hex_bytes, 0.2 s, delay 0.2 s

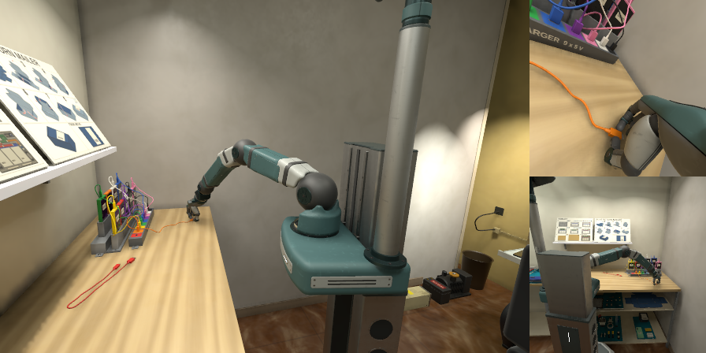R -355 506 1259, 1 100 4, -69 -2 72, 5, tips 17 32 106, 18 60 107, 6 44 68. Base. Camera 501, 1 20 98, 100 -3 0

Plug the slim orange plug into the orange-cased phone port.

8037FD800800800800F2B800800800800800800800800800800800800
